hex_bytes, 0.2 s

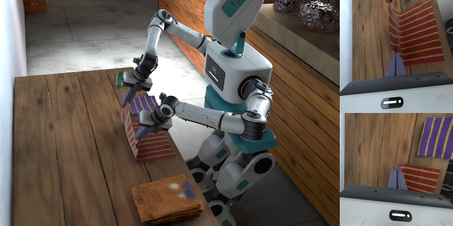R -156 944 1557, -40 91 9, 88 36 29, 2. L -76 946 1313, -46 81 37, 88 37 29, 2. Base. Camera 1864, 3 53 85, 100 -6 0

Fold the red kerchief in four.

8028DA7CF8927FF81BFF680F8D67E988F811869F97800800800
